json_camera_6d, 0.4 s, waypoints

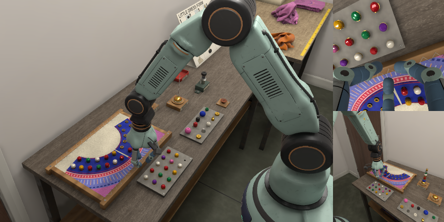R -82 163 1025, -4 78 62, -99 3 -10, 22, tips 0 -19 147, 16 9 146, -16 9 146. Base. Camera 1646, 5 -78 -62
{"arm": {"position": [-0.082, 0.163, 1.025], "rotation": [0.093, 0.625, -0.775, -0.995, 0.028, -0.097], "gripper": 0.022, "thumb": [0.000, -0.019, 0.147], "index": [0.016, 0.009, 0.146], "middle": [-0.016, 0.009, 0.146]}, "base": [0.000, 0.000, 0.000]}

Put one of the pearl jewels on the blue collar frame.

{"arm": {"position": [-0.069, 0.196, 1.021], "rotation": [-0.149, 0.608, -0.780, -0.988, -0.124, 0.092], "gripper": 0.022, "thumb": [0.000, -0.019, 0.147], "index": [0.016, 0.009, 0.146], "middle": [-0.016, 0.010, 0.146]}, "base": [0.000, 0.000, 0.000]}
